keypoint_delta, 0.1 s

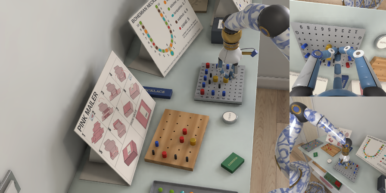R 239 1119 1316, 0 100 0, -62 1 -78, 3, tips 0 -8 146, 10 6 146, -8 5 146. Camera 2017, -7 67 74, 100 10 0

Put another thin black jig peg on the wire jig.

R507518508498500497503501504t500509495i488493492m513493492
